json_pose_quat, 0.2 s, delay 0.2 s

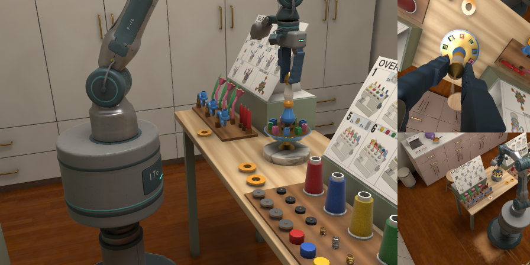R 568 151 1016, -1 0 -100, -74 68 1, 27. Base. Camera 738 -1107 1330, -32 88 -36, 94 33 -5
{"arm": {"position": [0.568, 0.151, 1.016], "rotation": [0.006, 0.402, -0.916, 0.000], "gripper": 0.027}, "base": [0.000, 0.000, 0.000]}

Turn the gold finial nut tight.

{"arm": {"position": [0.579, 0.156, 1.017], "rotation": [0.006, -0.045, -0.999, 0.004], "gripper": 0.001}}
